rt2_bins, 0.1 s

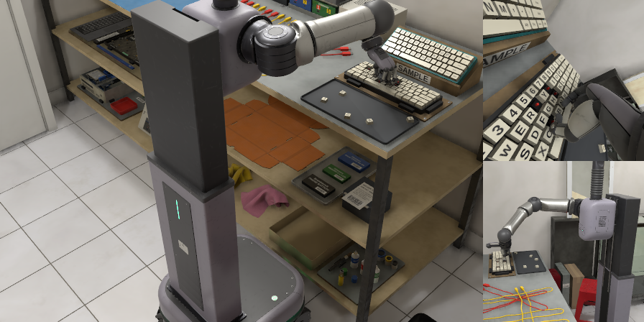R 535 -150 31, 0 0 -100, -11 -99 0, 10, tips 15 24 91, 14 55 92, 5 38 53, -8 36 47. Base. Camera -784 -1043 976, 50 60 -62, 75 -66 -4

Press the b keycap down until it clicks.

0 128 128 128 128 128 127 250 128 128 128 128 128 128 128 128 128 128 128 128 128 128 128
